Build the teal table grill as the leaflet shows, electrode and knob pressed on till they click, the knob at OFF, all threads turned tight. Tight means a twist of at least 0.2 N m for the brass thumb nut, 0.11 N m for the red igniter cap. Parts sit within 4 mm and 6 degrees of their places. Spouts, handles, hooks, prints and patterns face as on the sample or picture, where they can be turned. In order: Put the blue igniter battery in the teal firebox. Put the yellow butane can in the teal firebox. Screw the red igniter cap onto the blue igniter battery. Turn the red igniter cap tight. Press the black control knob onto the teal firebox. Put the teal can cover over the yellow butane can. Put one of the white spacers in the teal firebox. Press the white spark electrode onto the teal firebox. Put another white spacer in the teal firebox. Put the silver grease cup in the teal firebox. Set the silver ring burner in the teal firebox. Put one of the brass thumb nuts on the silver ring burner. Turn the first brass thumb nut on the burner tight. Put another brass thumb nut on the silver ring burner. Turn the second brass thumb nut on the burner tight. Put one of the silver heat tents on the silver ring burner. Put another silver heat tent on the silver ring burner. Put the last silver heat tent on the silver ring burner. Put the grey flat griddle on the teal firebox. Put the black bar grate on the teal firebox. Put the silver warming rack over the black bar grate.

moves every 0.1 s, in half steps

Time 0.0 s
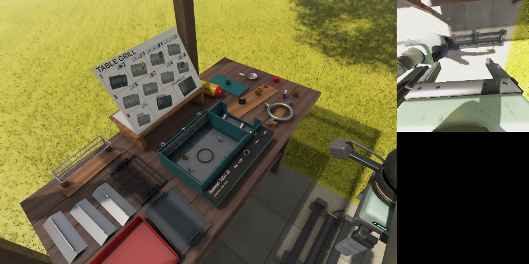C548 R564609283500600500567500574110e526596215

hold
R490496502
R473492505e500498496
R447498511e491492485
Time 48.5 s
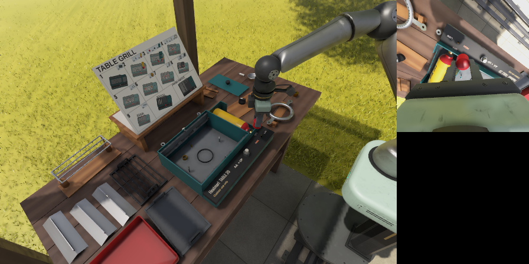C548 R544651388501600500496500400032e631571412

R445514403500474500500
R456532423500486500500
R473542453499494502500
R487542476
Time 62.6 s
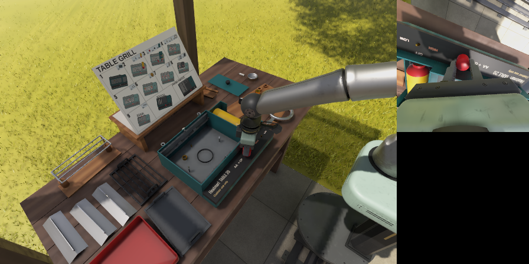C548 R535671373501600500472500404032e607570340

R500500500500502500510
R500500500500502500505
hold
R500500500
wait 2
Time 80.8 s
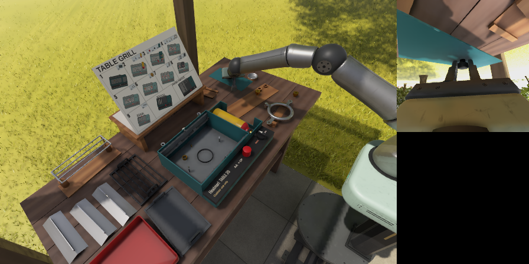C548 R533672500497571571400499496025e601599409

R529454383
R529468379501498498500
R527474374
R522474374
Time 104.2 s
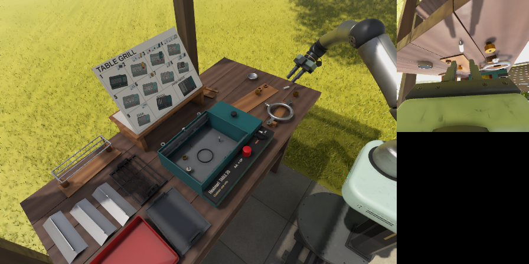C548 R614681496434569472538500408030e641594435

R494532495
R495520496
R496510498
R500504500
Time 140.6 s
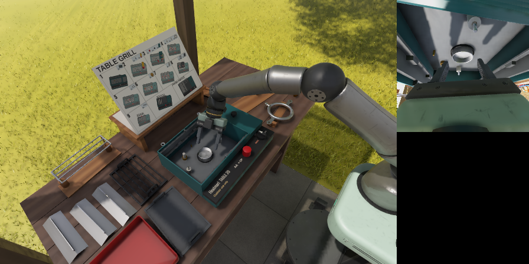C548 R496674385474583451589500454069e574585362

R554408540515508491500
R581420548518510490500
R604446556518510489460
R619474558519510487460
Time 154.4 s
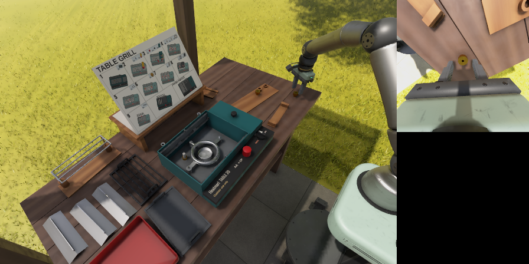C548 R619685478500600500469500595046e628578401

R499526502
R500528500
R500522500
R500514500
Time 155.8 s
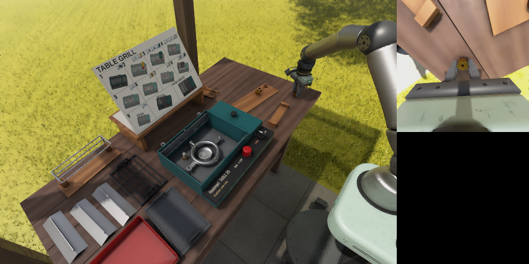C548 R619689478500600500469500595026e628581403

R487434490500486500500
R471424476500470500500
R443426452500454500500
R419436432498444499500
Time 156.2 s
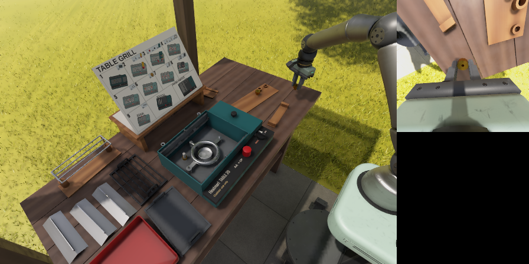C548 R612674472500600500450500586026e628571395

R405454419498440499500e478456442
R400468415500438500500
R396478414500436500500
R396480414500436500500
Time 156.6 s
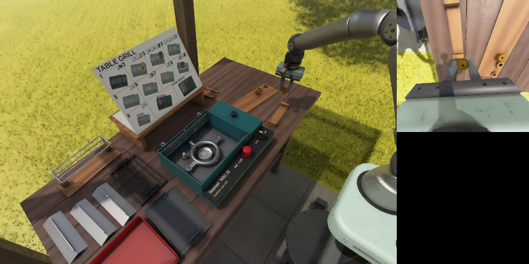C548 R590666454500600500416500554026e623563383

R396482414497436501500
R398480414497438501500
R396482414500436500500
R397480412500436500500
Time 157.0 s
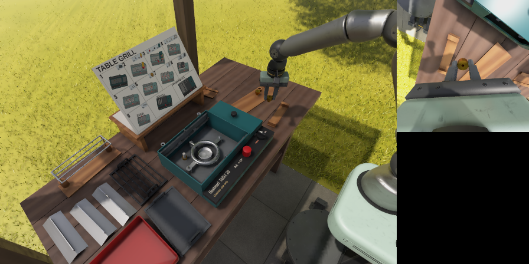C548 R567662436500600500400500508026e619560376

R396482414500438500500
R396482415499438502500
R396482414499438502500
R398482414500440500500
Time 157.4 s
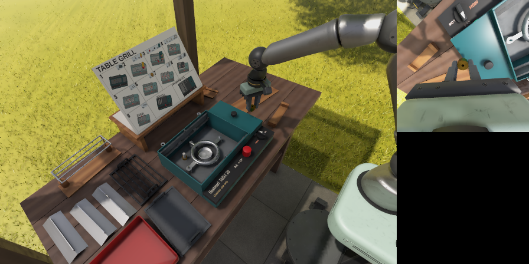C548 R544658417500600500408500460026e612561372

R397482412500440500500e452516485
R396482414499442502500
R396480414499444502500
R398482414500446500500
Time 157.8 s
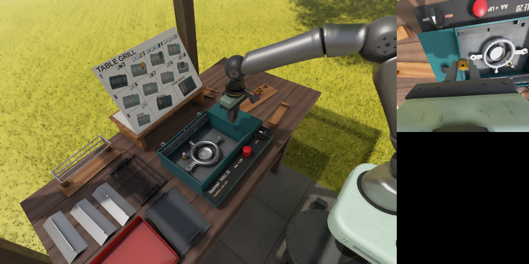C548 R521654399500600500434500425026e601565370

R396482414500448500500
R396482414500450500500
R396488414499454502500
R398500414499456502500
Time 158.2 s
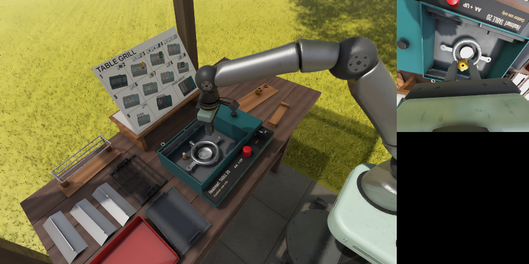C548 R497650380500600500467500405026e585575367

R408522421500460500500e420574477
R420544429500466500500e427588496
R440568449499480502500e445580501
R461582469499492502500e462560496
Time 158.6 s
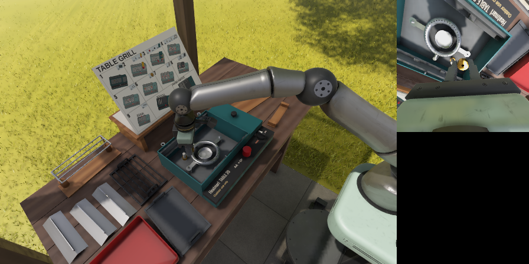C548 R480659365501600500492500400026e570593364

R481572483e478538499
R493556492
R499540497
R501528498
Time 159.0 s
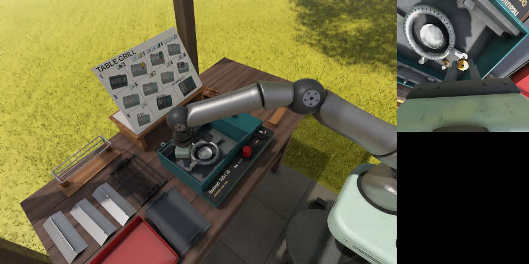C548 R477672363500600500493500400026e566599365

R500514500
hold
hold
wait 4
R498502499
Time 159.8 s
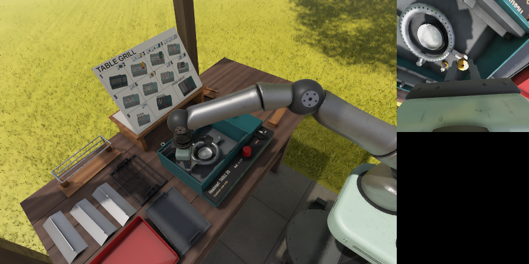C548 R477674363500600500493500400026e566600365

R499506497
R499510497
R499510497
R498510499
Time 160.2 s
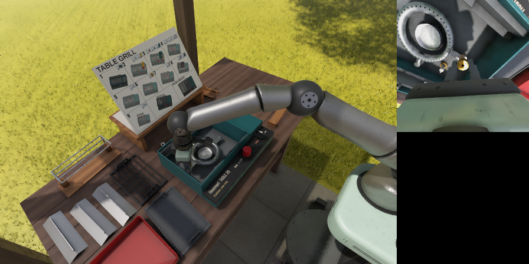C548 R477676362500600500493500400026e566601365

R500512500
R500510500
hold
hold
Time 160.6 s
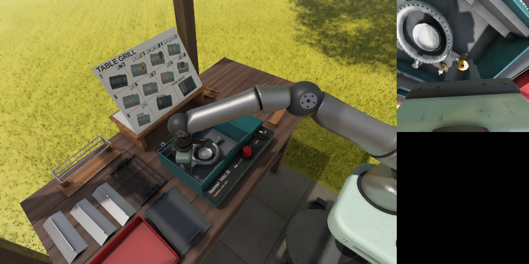C548 R477677362500600500493500400026e565601365

R500502500500546500500
R500502500500596500500
R500502500500614500500
R500502500500614500500
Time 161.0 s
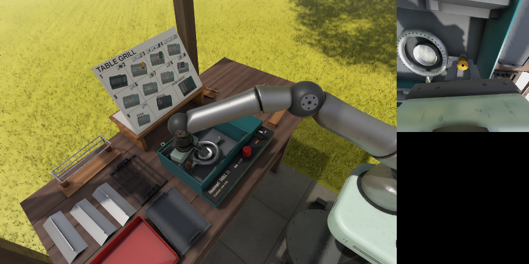C548 R477678362500600500440500420026e565600362

R500502500500614500500
R500502500500614500500
R500502500500614500500
R500502500500614500500
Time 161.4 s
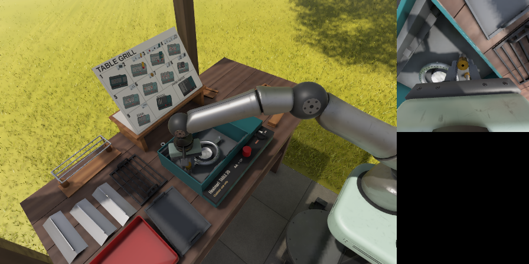C548 R477678363500600500400500494026e565597358

R500502500500614500500
R498502499500614500500
R498502499500616500500
R498502499500616500500
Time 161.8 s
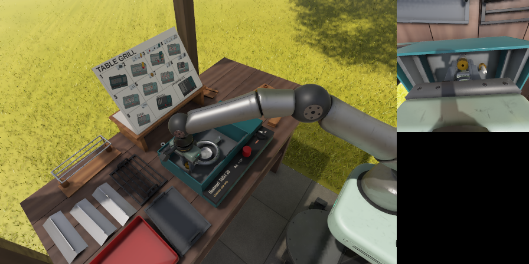C548 R477678362500600500431500573026e564596353

R498502499500614500500
R498502499500614500500
R498502499500616500500
R498502499500614500500
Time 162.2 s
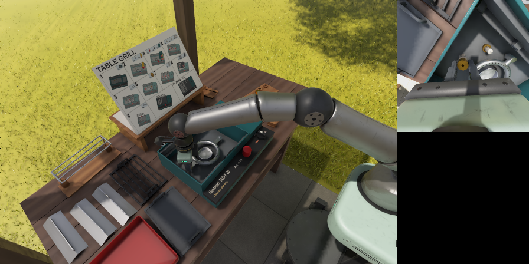C548 R477678362500600500511500599026e563595348

R498502499500614500500
R498502499500614500500
R498502499500614500500
R498502499500616500500
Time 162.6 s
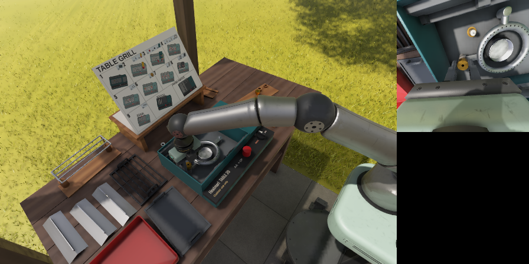C548 R477678362500600500583500556026e562595344

R498502499500616500500
R498504499500614500500
R497504501500614500500
R497504501500614500500
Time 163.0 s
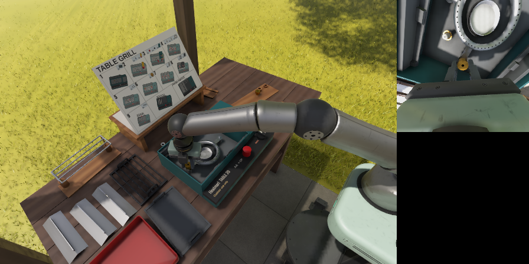C548 R477678362500600500596500473026e561596339

R497504501500616500500
R497504501500614500500
R497504501500614500500
R499504502500610500500
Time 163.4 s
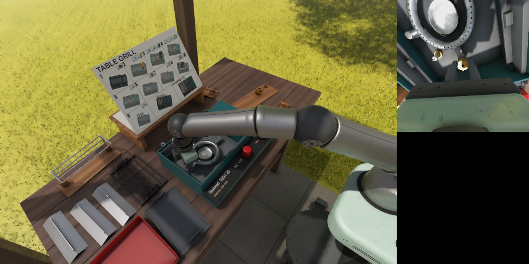C548 R477678362500600500541500409026e560598335

R499504502500590500500
R500504500500568500500
R500504500500556500500
R500504500500552500500e494510480
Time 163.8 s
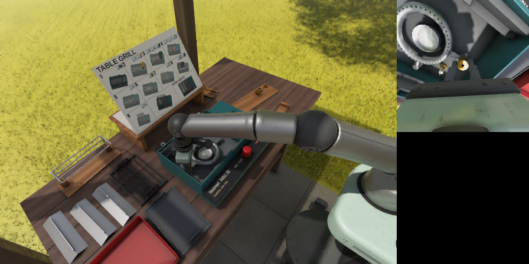C548 R477678362500600500485500401026e559598332

R500504500500536500500e492514474
hold
hold
R500504500500498500510
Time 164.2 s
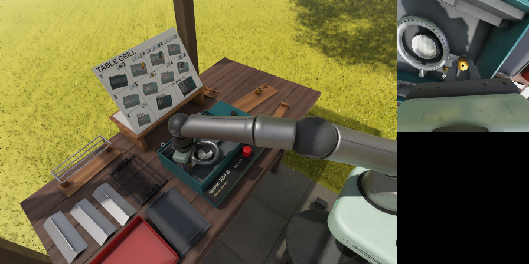C548 R477678362500600500469500405026e558600329

R500504500500498500508
R500502500500496500500
R500498500500462500500
R500498500500416500500
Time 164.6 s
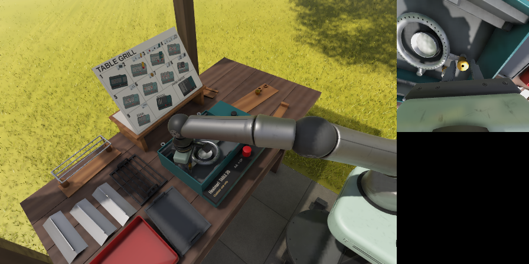C548 R477678362500600500480500402034e559600329

R500500500500390500500
R500502500500386500500
R500500500500386500500
R499498502500384500500
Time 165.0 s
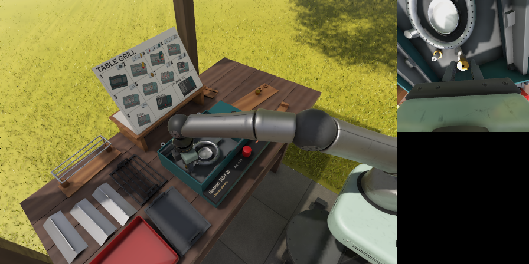C548 R477678362500600500560500420034e560598334

R500500500500384500500
R500500500500386500500
R500500500500386500500
R500500500500384500500
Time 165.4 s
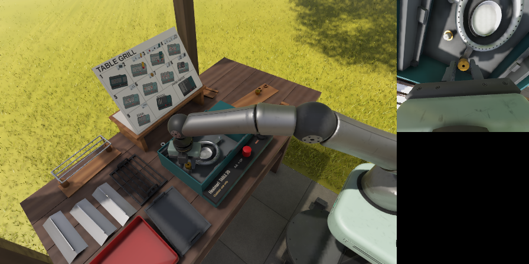C548 R476678362500600500600500495034e561596338

R502500501500386500500
R500500500500386500500
R500500500500386500500
R500500500500386500500
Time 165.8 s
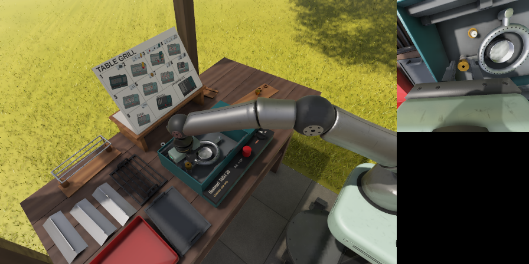C548 R476678362500600500568500573034e562595343

R500500500500386500500
R500500500500386500500
R500500500501384498500
R502500501501386498500
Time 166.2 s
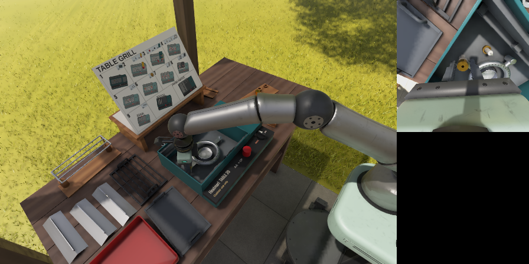C548 R477678362500600500488500599034e563596348

R500502500500386500500
R500500500500386500500
R500500500500386500500
R500500500500386500500
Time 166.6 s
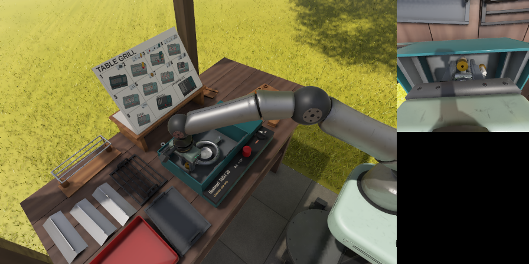C548 R477678362500600500416500555034e563596353

R500500500500386500500
R501500498500386500500
R500500500500386500500
R500500500500386500500
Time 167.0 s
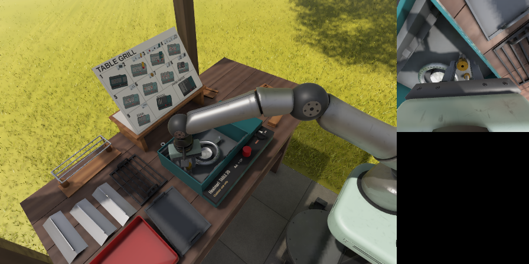C548 R477678362500600500404500472034e564597357

R500502500500384500500
R500500500500384500500
R500500500500386500500
R500500500500390500500
